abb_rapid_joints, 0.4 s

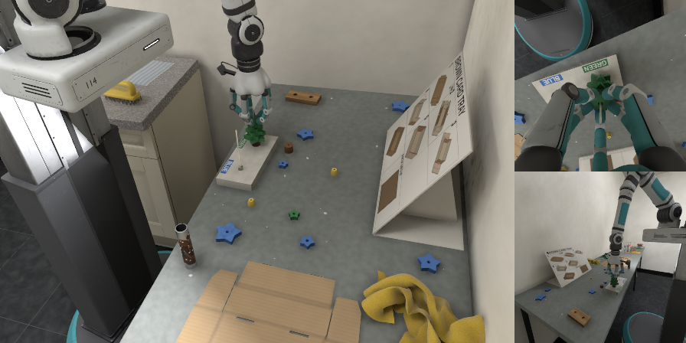R joints -55 45 123 0 12 29, 292 327 915, 0 0 -100, 91 42 0, 22, tips 0 -18 145, 17 -6 146, 11 16 145, -11 16 145, -18 -6 146. Torso joints 868. Base. Camera 818 -552 1568, -40 66 -64, 88 46 -7
MoveAbsJ [-54.5,45.2,123.0,0.0,11.8,29.5], vmax, fine, tool0;
g_MoveTo 21.6;
Set_thumb [0.0,-18.0,145.2];
Set_index [17.4,-5.7,145.6];
Set_middle [11.2,15.5,145.3];
Set_ring [-11.2,15.5,145.2];
Set_little [-17.5,-5.5,145.9];
Set_torso [867.5];
Set_base [0.0,0.0,0.0];

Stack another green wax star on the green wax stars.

MoveAbsJ [-54.6,45.2,123.0,0.0,11.7,29.5], vmax, fine, tool0;
g_MoveTo 24.7;
Set_thumb [0.0,-19.8,145.4];
Set_index [19.3,-6.9,145.8];
Set_middle [12.3,16.8,145.4];
Set_ring [-12.4,16.8,145.3];
Set_little [-19.2,-6.8,146.0];
Set_base [0.1,0.0,0.0];
